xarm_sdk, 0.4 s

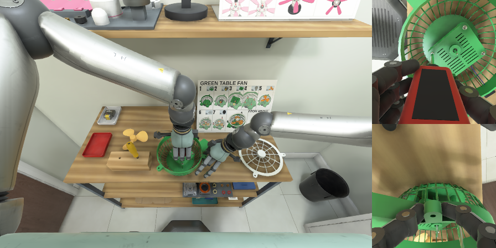R 439 -89 90, 12 46 -88, -97 26 0, 13, tips 0 -17 144, 23 79 144, 0 13 146, -23 87 141. L 426 14 182, 2 2 -100, 100 0 2, 35, tips 0 25 144, 23 -25 147, 0 -28 145, -23 -24 146. Base. Head 0 50. Camera 132 -2 700, 64 0 -77, 0 -100 0
right.set_servo_cartesian([439.2, -89.3, 90.4, -180.0, 28.5, -105.2])
right.set_gripper_position(87)
right.move_thumb(0.0, -17.2, 143.9)
right.move_index(23.0, 78.9, 144.4)
right.move_middle(0.0, 13.3, 145.6)
right.move_ring(-23.0, 86.7, 141.4)
left.set_servo_cartesian([426.2, 13.9, 182.3, 178.7, -0.9, 90.0])
left.set_gripper_position(239)
left.move_thumb(0.0, 25.1, 144.2)
left.move_index(23.0, -25.2, 146.6)
left.move_middle(0.0, -28.0, 145.4)
left.move_ring(-23.0, -24.1, 146.4)
base.move(0.0, 0.0, 0.0)
head.move(0.1, 50.1)

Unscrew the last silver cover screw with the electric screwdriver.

right.set_servo_cartesian([439.3, -89.4, 90.9, -179.9, 28.5, -105.1])
right.set_gripper_position(0)
right.move_thumb(0.0, 11.4, 128.0)
right.move_index(23.0, 78.5, 144.6)
right.move_middle(0.0, -26.9, 118.4)
right.move_ring(-23.0, 86.6, 141.5)
left.set_servo_cartesian([426.3, 14.8, 177.7, 178.8, -0.9, 90.0])
left.set_gripper_position(137)
left.move_thumb(0.0, -17.9, 118.3)
left.move_index(23.0, 1.8, 136.5)
left.move_middle(0.0, -10.3, 140.0)
left.move_ring(-23.0, 1.2, 137.1)
base.move(0.0, 0.1, 0.0)
